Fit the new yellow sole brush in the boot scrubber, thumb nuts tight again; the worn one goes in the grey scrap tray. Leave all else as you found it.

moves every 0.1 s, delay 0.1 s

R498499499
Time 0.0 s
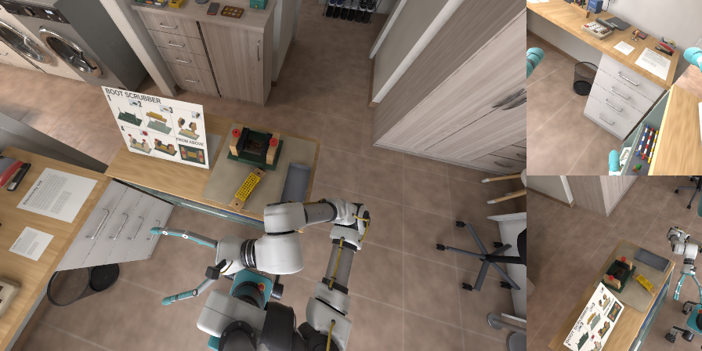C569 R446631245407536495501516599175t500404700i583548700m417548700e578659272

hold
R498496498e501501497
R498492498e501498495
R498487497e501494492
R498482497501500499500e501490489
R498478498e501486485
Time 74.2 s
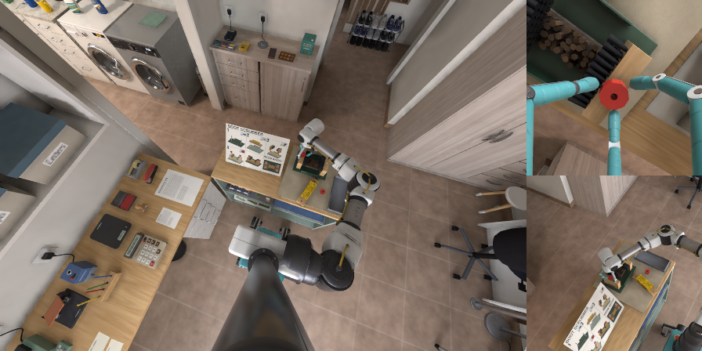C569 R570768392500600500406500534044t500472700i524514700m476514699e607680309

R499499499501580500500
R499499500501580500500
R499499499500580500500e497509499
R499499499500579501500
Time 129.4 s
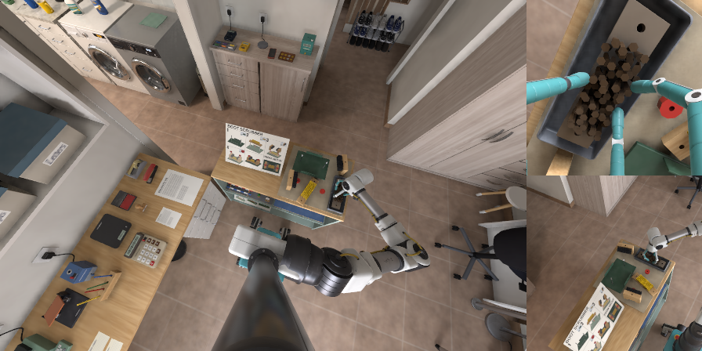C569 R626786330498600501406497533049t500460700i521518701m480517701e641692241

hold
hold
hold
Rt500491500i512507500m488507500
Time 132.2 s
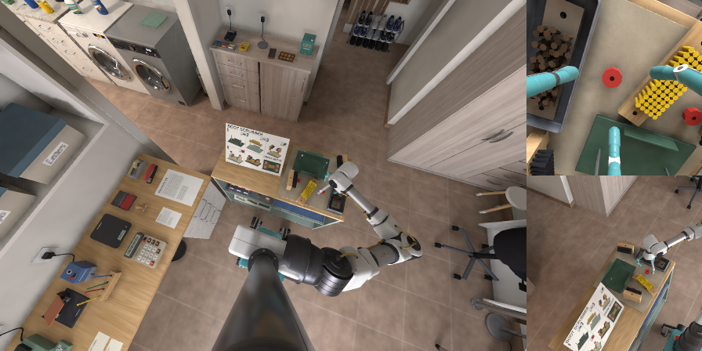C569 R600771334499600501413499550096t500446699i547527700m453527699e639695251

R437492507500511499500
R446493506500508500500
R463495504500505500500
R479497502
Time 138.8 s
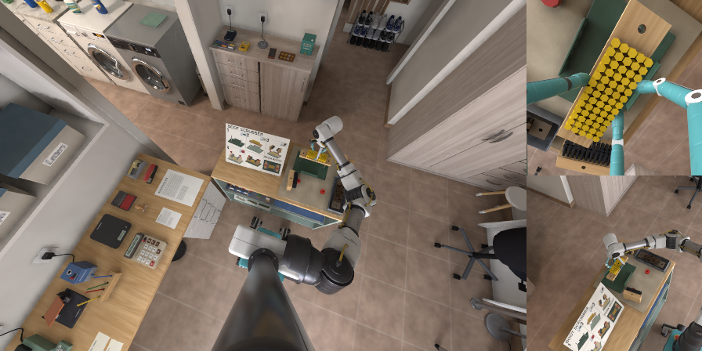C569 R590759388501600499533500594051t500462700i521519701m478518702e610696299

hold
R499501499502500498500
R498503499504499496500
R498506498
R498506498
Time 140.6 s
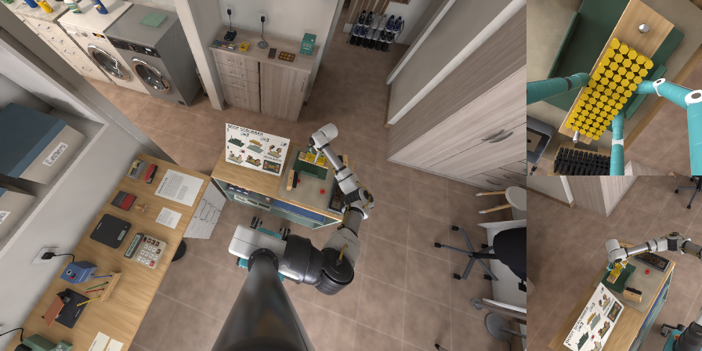C569 R590771388504600503533496594050t500462700i520519701m479518703e609701297

R499532500
R499526499
R499519499
R498513500501500500500
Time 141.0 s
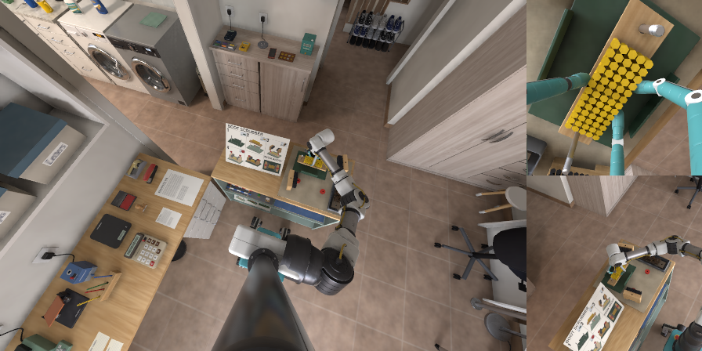C569 R590783388504600503533496594050t500462700i520519701m479518703e607705296

R498507500
hold
R499501499
hold
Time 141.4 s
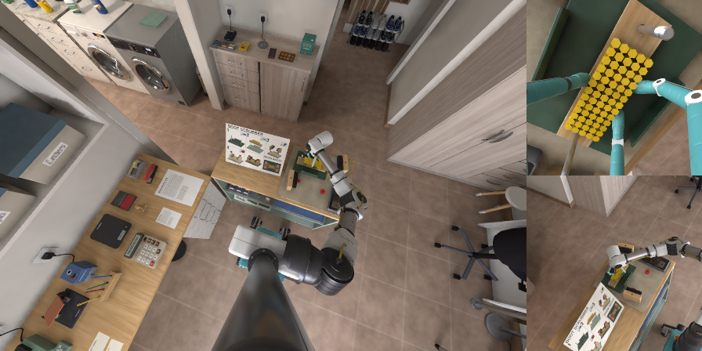C569 R590786388504600503533496594050t500462700i520519701m479518702e606706296

hold
Rt500474500i520511501m480512501
Rt500472500i523513501m477513501
Rt500472500i524515501m475515501
R499499499t500489499i515507498m484508497
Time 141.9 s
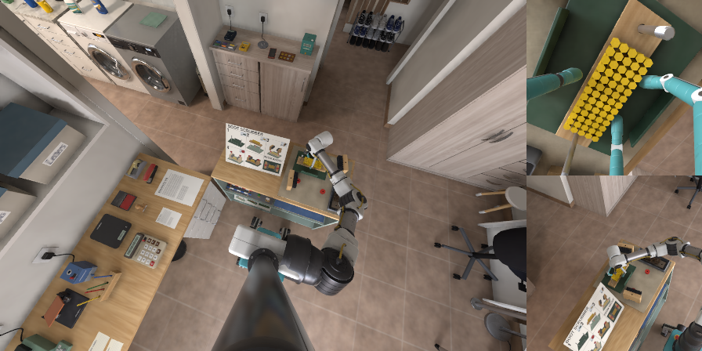C569 R590786388504600503533496594086t500442700i536527703m464526704e606706296

Rt500502500i505498498m495499497
Rt500507500i500494498m501495497
Rm503495499
Rt500503500i498497499m502497499
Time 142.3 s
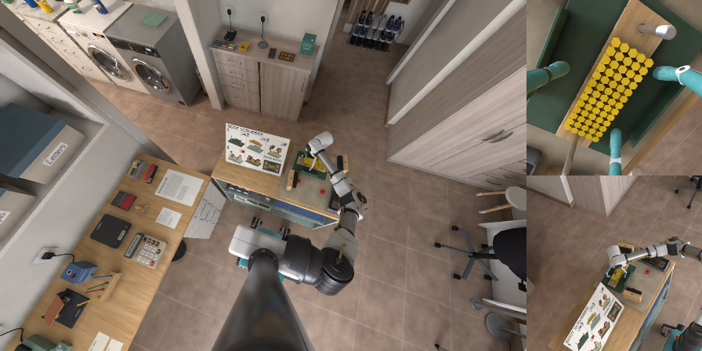C569 R590786388504600503533496594105t500436700i548530701m452530701e606706296

Ri499499499
Rt500501500
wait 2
R499486499t500502500i504502500m495502500
R499474499
R499462500
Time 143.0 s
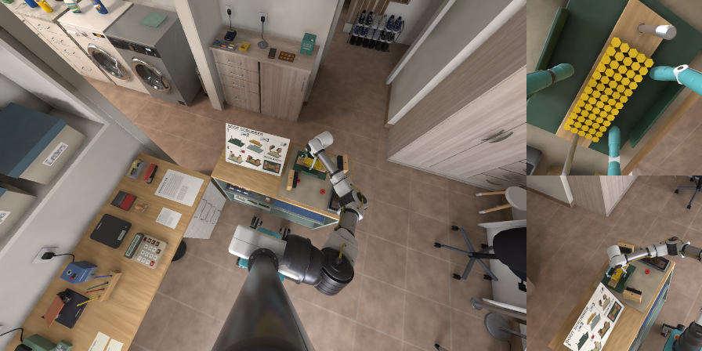C569 R590786388504600503533496594100t500440700i547528699m453527700e606706296

R499458499m499501500
R499457499e510483504
R500456498501502500500
R507456495505509500500
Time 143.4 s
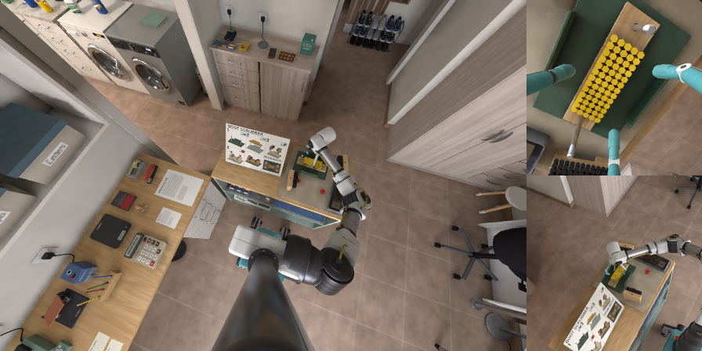C569 R590775388504600504533495594104t500441700i550529699m449529700e609703296

R518456490511517501500
R536464483518529503500
R552475476525538506500
R562486472529544510500
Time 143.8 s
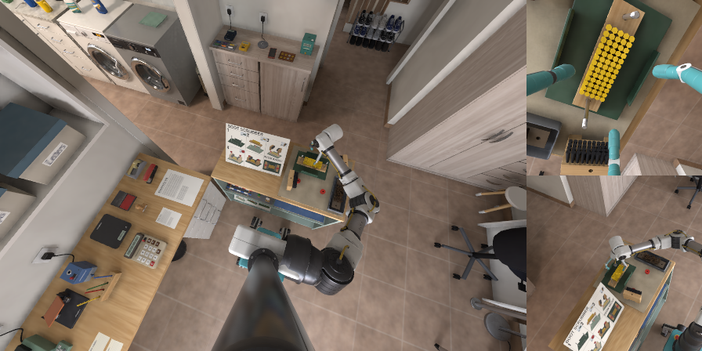C569 R595762386504599512546487588104t500441700i550529699m449529700e617701290

R565493470532547514500e541521403
R565498470533547518500e532519399
R564501471534546521500e523516398
R565506471534543524500
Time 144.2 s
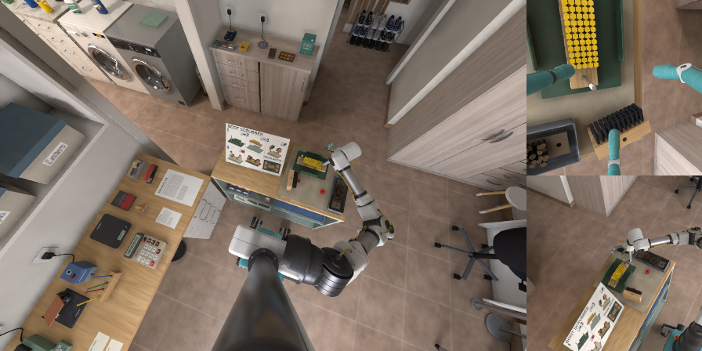C569 R613759381505591540582473550104t500441700i550529699m449529700e629707263

R565510472532538525500
R560514474528531523500
R552516478522523519500
R536512485514514512500
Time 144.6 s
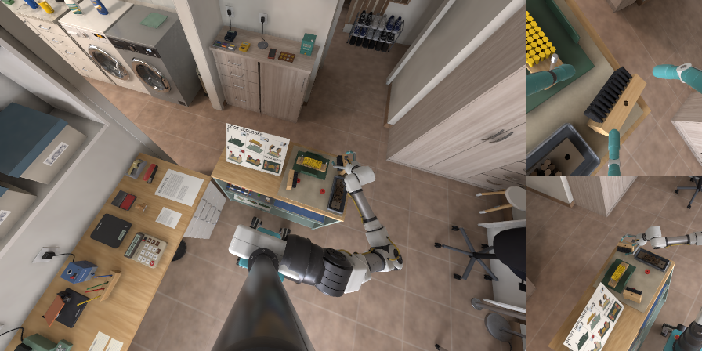C569 R633761375507575566599488503104t500441700i550529699m449529700e631712236

R520507491508508506500
hold
hold
hold
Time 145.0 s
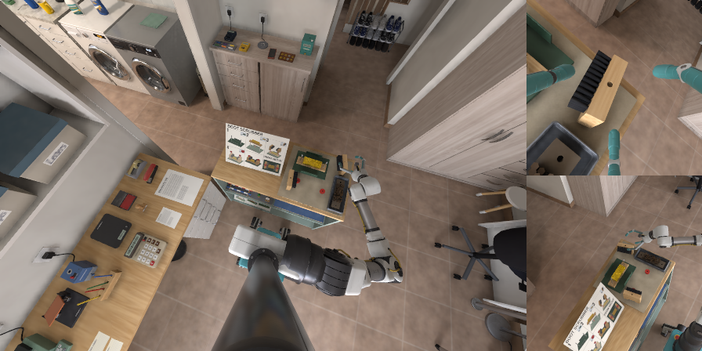C569 R642764372508567574600499490104t500441700i550529699m449529700e629714227

R498499500500500500500
hold
hold
R499511505
R499524511
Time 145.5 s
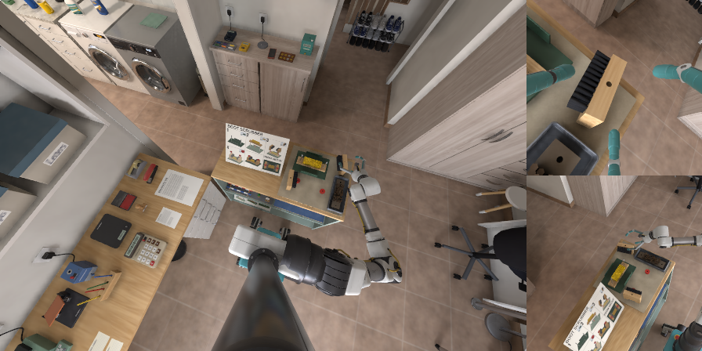C569 R642764372508567574599500490104t500441700i550529699m449529700e629714227

R499536517
R499541520500499500500e487517523
R499538519
R499532515
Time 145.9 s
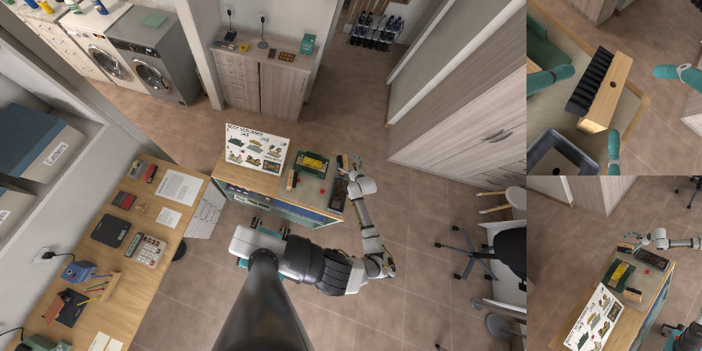C569 R643773376508567574599500490104t500441700i550529699m449529700e626719231

R499524512500500500500
R499518508
R499511506
hold
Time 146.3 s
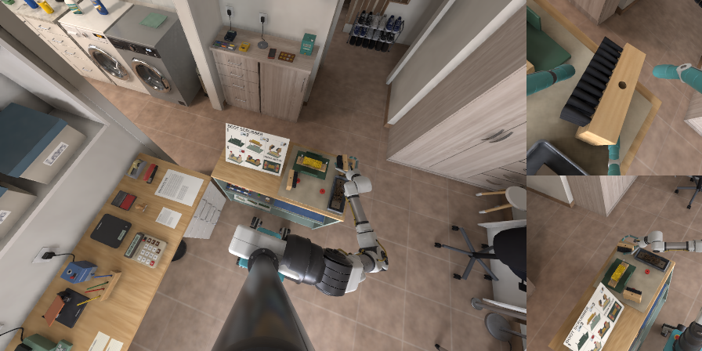C569 R643782380507567574600500491104t500441700i550529699m449529700e623722237

hold
hold
hold
Rt500514500i489493500m510494500
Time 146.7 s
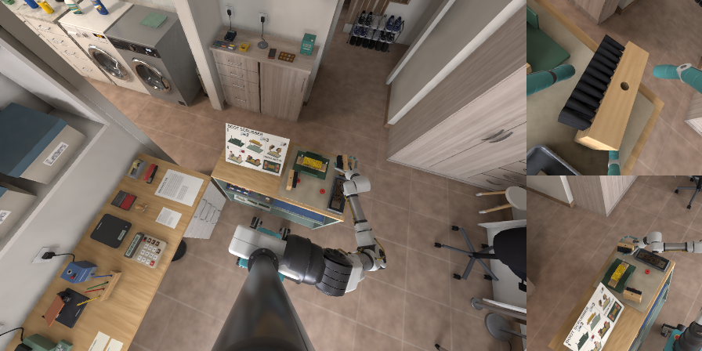C569 R643784381507567574600500490104t500441700i550529699m449529700e622723238

Rt500519500i481489500m520489500
hold
Rt500511499
Rt500514498i491492499m507494499
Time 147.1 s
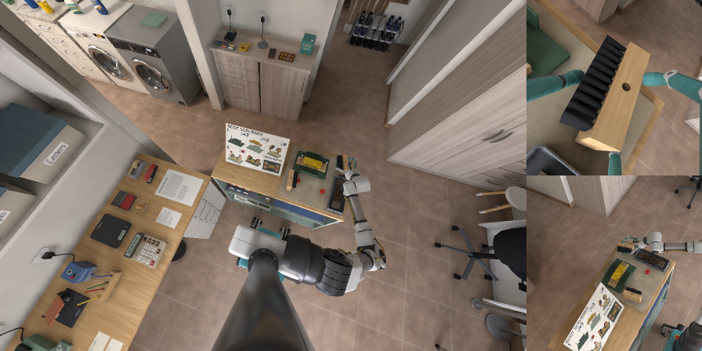C569 R643784381507567574600500490071t500454700i534522700m466521700e622723238

Rt500519497i489489498m508491498
Rt500523497i488485498m510487497
Rt500525496i488482497m510484497
Rt500526496i489479497m511481497
Ri490477496m511479496
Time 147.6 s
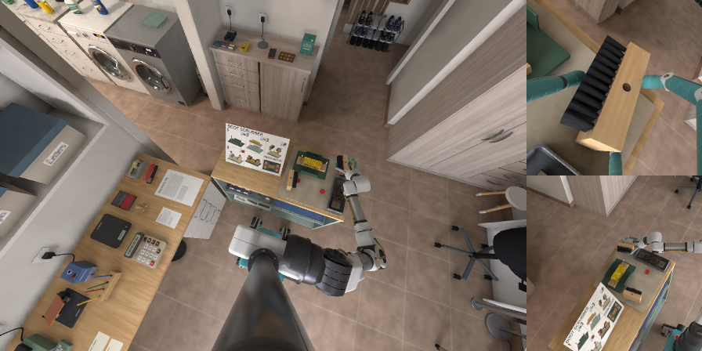C569 R643784381507567574600500490066t500456700i530521700m469521700e622723238

hold
hold
R498498499
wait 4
R498497499
hold
hold
hold
R498486499
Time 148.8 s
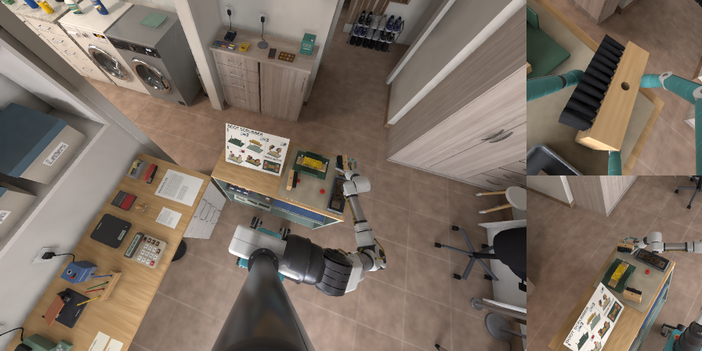C569 R643784381507567574600500490066t500454700i530519700m469519700e622723237

R498474499
R498463499
R496458499
R489455498500502500500e510489496
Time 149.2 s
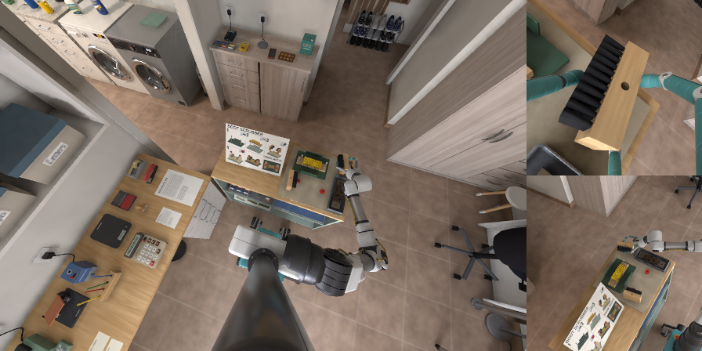C569 R643779381507567574600500490066t500454700i530519700m469519700e623722237

R477454498500505500500e504496497
R460455496500508500500e494507500
R446457495500511500500e485517504
R437460494500513500500e476525510
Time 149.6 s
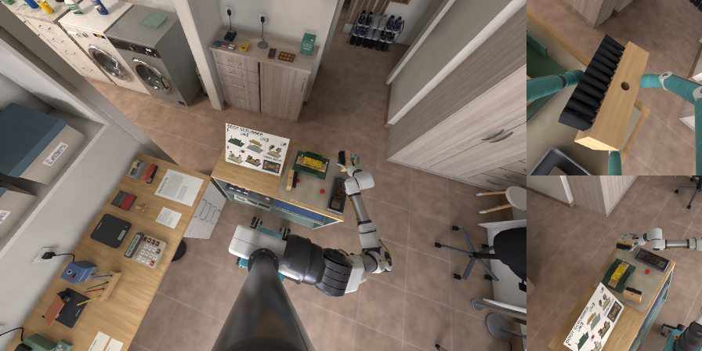C569 R638766380510567573599500487066t500454700i530519700m469519700e625720236

R434463494500514500500e471528516
R436471494501513500500e469528518
R442482494501511500500e469525516
R457498495501508500500e475520509
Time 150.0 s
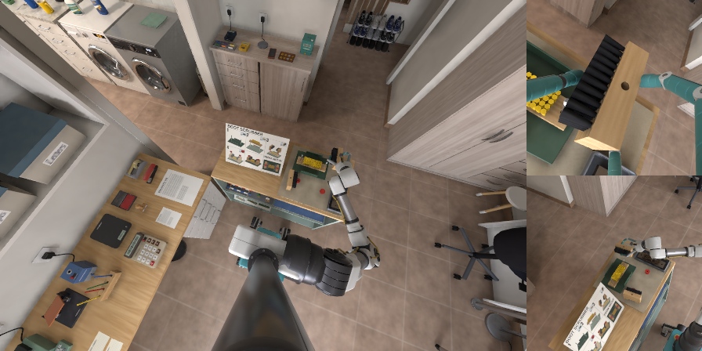C569 R620755379520567571596500474066t500454700i530519700m469519700e617728240

R473509497
R487512498
R494508499500501500500
hold
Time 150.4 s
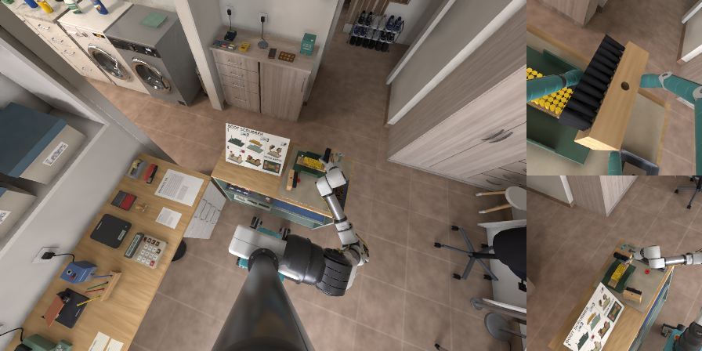C569 R610756378525567570594500467066t500454700i530519700m469519700e611734242

hold
hold
R499498499
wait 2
R499498499
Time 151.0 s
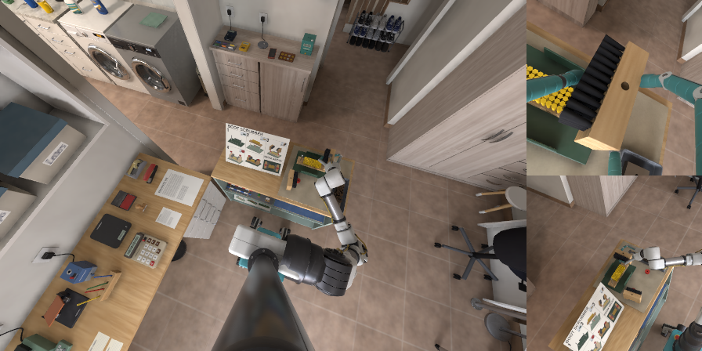C569 R610757378525567570594500467066t500454700i530519700m469519700e610734242

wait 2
R499502500501501499500
R499505501
R498507501
R498507501
R498508500
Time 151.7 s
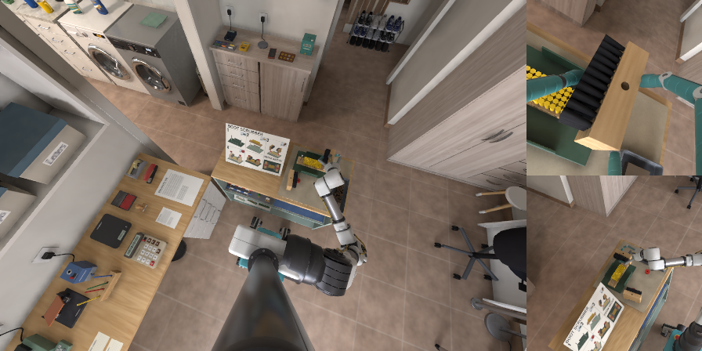C569 R610759378526566570594500466066t500454700i530519700m469519700e609735242

R499508499
R499506499
hold
hold
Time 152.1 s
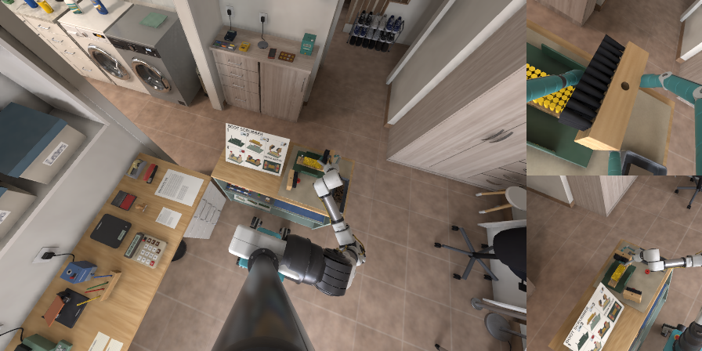C569 R610761378526566570594500466066t500454700i530519700m469519700e608736241

R498499499
hold
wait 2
R499511499
R499525499e496503493
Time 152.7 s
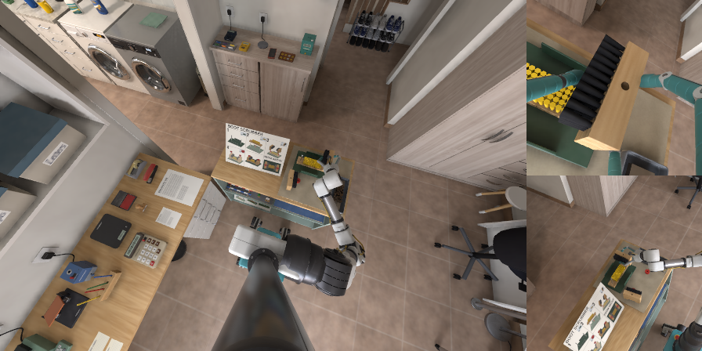C569 R610762378526566570594500466066t500454700i530519700m469519700e608736241

R499536499e493505491
R498537499e492506491
R498531499e493505493
R498523499
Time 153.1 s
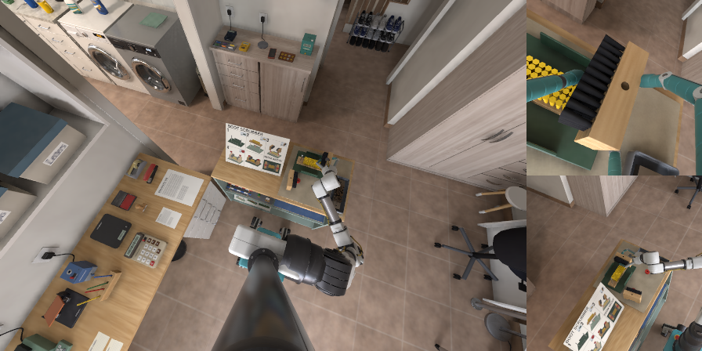C569 R610771378526567570594500466066t500454700i530519700m469519700e606737239

R499516500
R499511499
R499507499
hold
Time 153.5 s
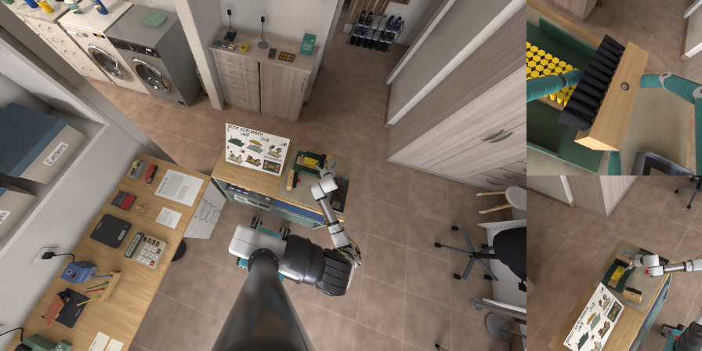C569 R610778378526566570594500466066t500454700i530519700m469519700e604739238

hold
hold
hold
R498501499
R498503499
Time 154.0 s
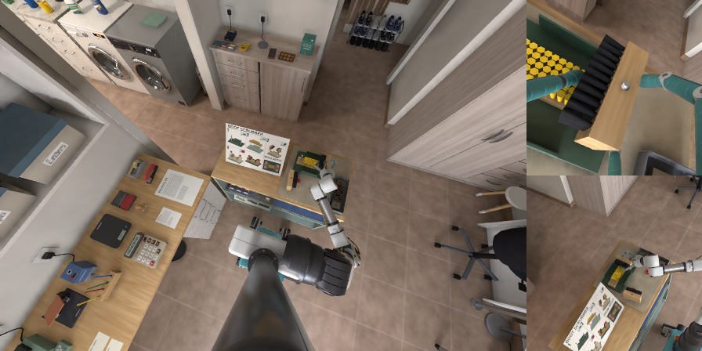C569 R610779378526566570594500466066t500454700i530519700m469519700e603739238

R499505500
R499504500
R499502500
hold
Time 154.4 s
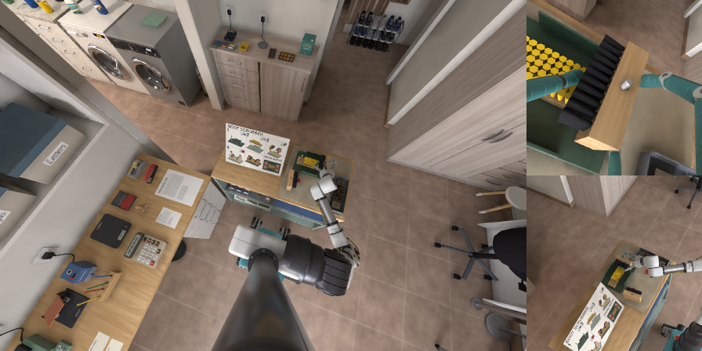C569 R610781378526566570594500466066t500454700i530519700m469519700e603739238

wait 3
R498499499
hold
hold
Rt500474499i523514500m477513500
Rt500472499i524514501m476514501
R498499500t500472498i524516500m476515500
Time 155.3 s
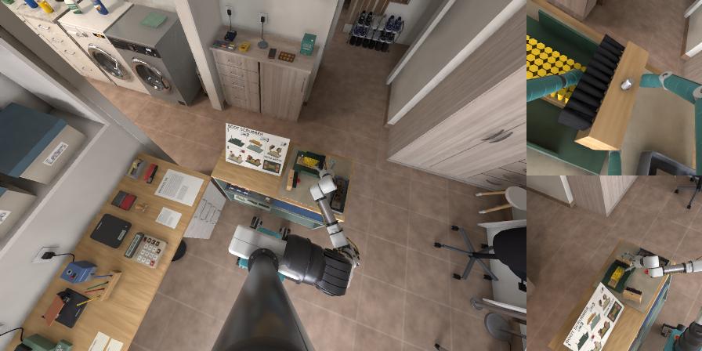C569 R610781378526566570594500466070t500451700i533519700m467519700e602740238

R499500500t500480498i516510498m484510498
Rt500491500i505502499m495502499
Rt500499501i499498499m501499500
Rt500504501m504497500
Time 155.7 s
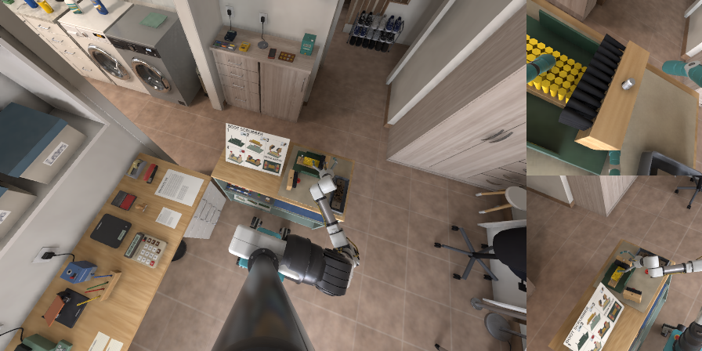C569 R610781378526566570594500466137t500417698i560536700m440536699e602740238

Rt500503501
Rt500502500
hold
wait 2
R496488493t500503500i497498500m503498500
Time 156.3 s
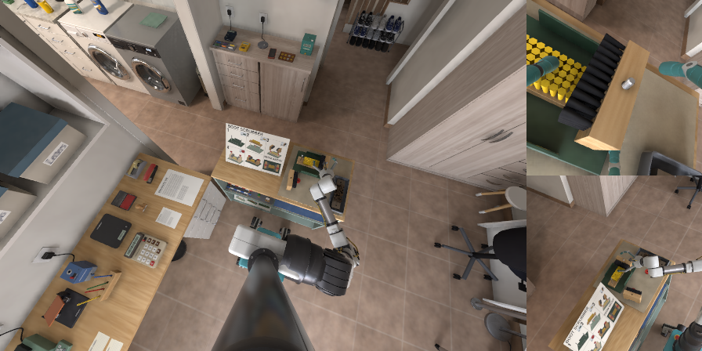C569 R610781378526566570594500466127t500422699i557533699m444533699e602740238

R494478487t500509500i496497500m505497500e509495490
R492469481t500513500i496497500e512493486
R491465478t500513500i497498500m503498500e513492485
R491464478t500501500i497499500m502498500e512492485
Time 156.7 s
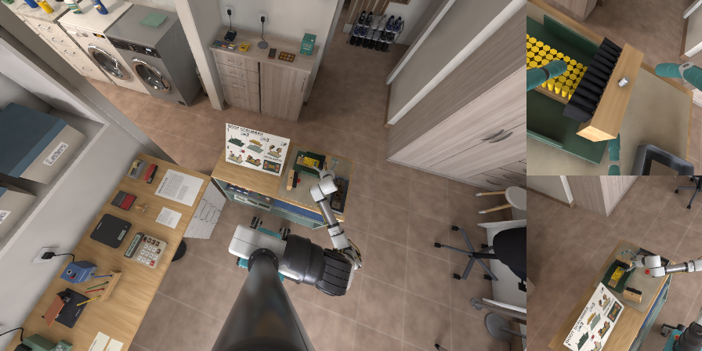C569 R609776375526566570594500466112t500434699i552530699m448530699e604739236

R490464477500499498500t500511500i483490499m517490499e513492486
R488464476498494493500t500503500i499500500m501500500e519487487
R483465475495486485500t500504500m496503500
R473471475491475475500
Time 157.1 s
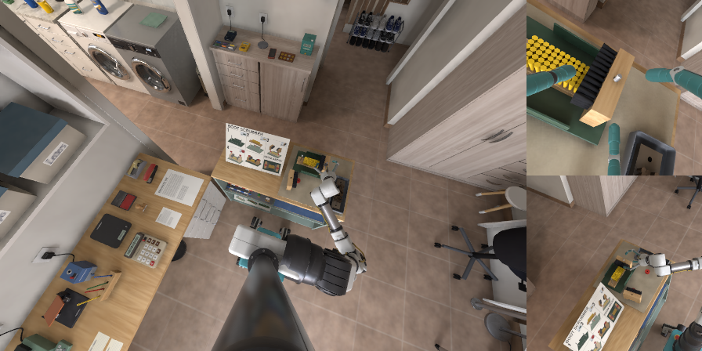C569 R606765368526566571595496468096t500441699i545526699m455526699e608736232

R463479477487465465500
R457488479485459459500i501500500e533471505
R456494482484456456500e530472510
R458498484485455455500e527473513
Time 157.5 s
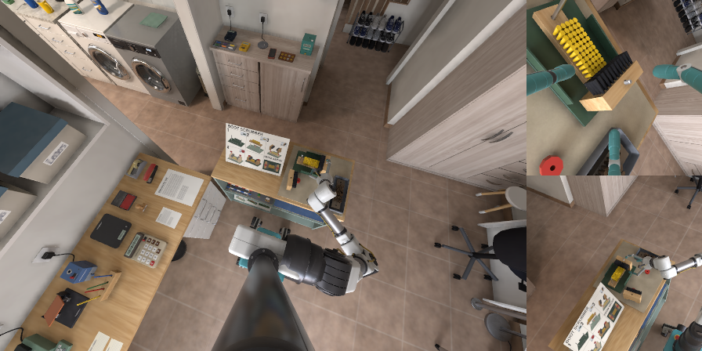C569 R595759362525566571592461504104t500441699i550529699m450529699e616730231

R459499485485454454500e523476516
R461500485485454454500e520478518
R462499485485454454500e517480520
R462499486485454454500e514482521
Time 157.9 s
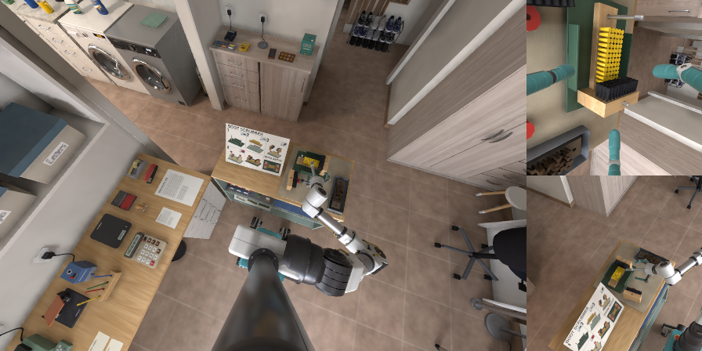C569 R583759357522566572551429549104t500441699i550529699m450529699e623723236

R463499487486454453500e512483523
R462500487487454453500e509485525
R462501486487454453500
R461502486487454453500
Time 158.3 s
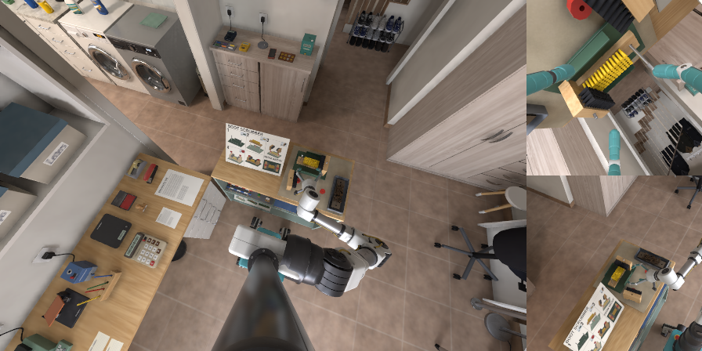C569 R572759353520566572485429569104t500441699i550529699m450529699e626719244

R459503485487454453500
R456506485488454453500e497493534
R454508484488454454500e493494537
R453511484490458457500e489497538
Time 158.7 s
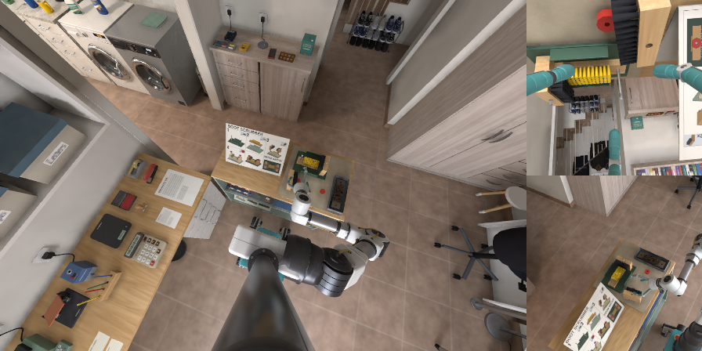C569 R560760349518566573426461554104t500441699i550529699m450529699e626717253

R456513484491463463500e486501535
R467511488494475474500e489502525
hold
R492501497499494493500
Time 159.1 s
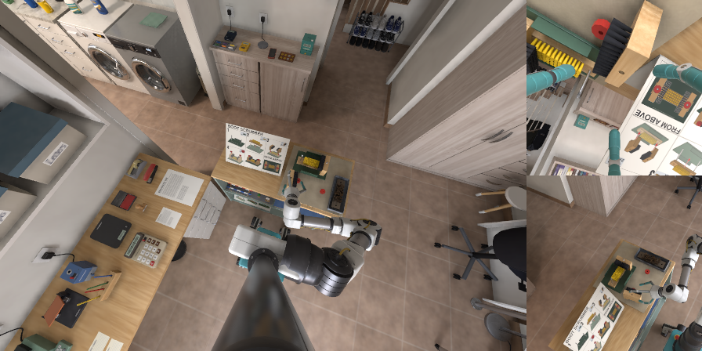C569 R547764345516567573403497524104t500441699i550529699m450529699e622717264

hold
R498499499
hold
R498501500
R499512504
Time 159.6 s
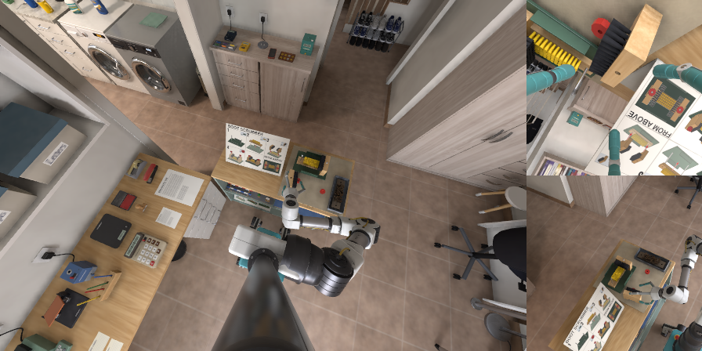C569 R547764344516566573402500521104t500441699i550529699m450529699e621717266

R501524510499499500500
R502535515
R503540517
R502538515
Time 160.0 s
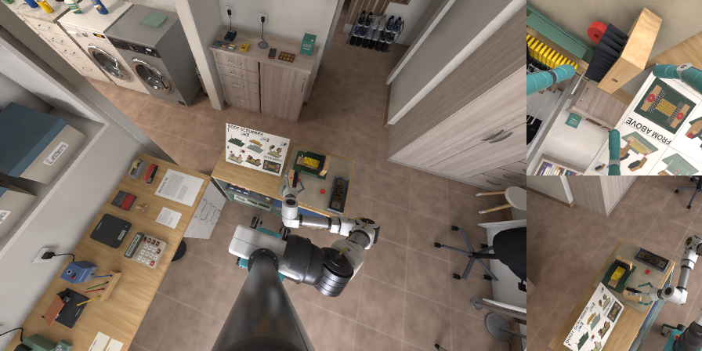C569 R547770347515567573402501520104t500441699i550529699m450529699e620718266

R502532513500499501500e500501499
R501525510
R501519508
hold
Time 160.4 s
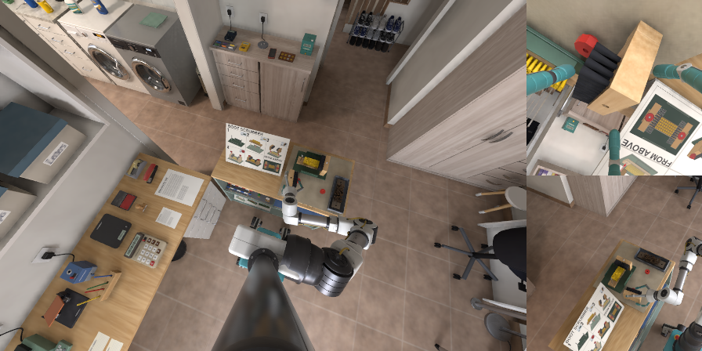C569 R548781351515567573402500520104t500441699i550529699m450529699e619719266

hold
hold
R499500500
hold
